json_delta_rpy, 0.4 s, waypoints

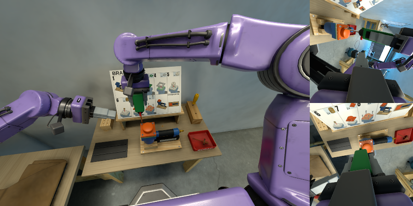R 449 17 1149, 0 0 -100, 0 -100 0, 46. L 395 121 1149, 0 -91 -42, 0 -42 91, 0. Base. Camera 132 -9 1470, 68 -9 -72, -13 -99 0

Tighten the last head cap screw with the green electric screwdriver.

{"right": {"position": {"x": 2.3, "y": 2.9, "z": -25.3}, "rotation": {"roll": 0.4, "pitch": -0.4, "yaw": -0.2}, "grip": 0.39}, "left": {"position": {"x": -1.9, "y": -1.4, "z": 0.4}, "rotation": {"roll": 0.0, "pitch": -0.1, "yaw": 0.0}}}
